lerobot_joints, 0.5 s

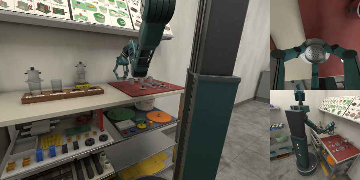R joints 65 38 92 41 -110 129, 343 -410 97, 0 0 -100, -99 -12 0, 52, tips 0 -35 152, 30 17 152, -29 17 152. Torso joints 636. Base. Camera 34 527 266, 21 -94 -26, -97 -22 3
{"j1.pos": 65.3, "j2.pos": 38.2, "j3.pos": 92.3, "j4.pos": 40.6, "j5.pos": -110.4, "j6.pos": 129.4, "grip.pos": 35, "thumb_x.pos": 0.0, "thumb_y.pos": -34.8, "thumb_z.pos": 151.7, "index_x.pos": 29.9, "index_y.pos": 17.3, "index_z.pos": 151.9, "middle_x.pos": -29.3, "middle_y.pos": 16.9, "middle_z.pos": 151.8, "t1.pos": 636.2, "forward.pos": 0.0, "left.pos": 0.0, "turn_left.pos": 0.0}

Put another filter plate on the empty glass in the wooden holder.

{"j1.pos": 49.7, "j2.pos": 37.9, "j3.pos": 99.6, "j4.pos": 35.8, "j5.pos": -110.0, "j6.pos": 142.1, "grip.pos": 26, "thumb_x.pos": 0.0, "thumb_y.pos": -25.2, "thumb_z.pos": 148.7, "index_x.pos": 16.8, "index_y.pos": 9.8, "index_z.pos": 147.6, "middle_x.pos": -16.4, "middle_y.pos": 9.5, "middle_z.pos": 147.5, "t1.pos": 636.3, "forward.pos": 0.0, "left.pos": 0.0, "turn_left.pos": 0.0}
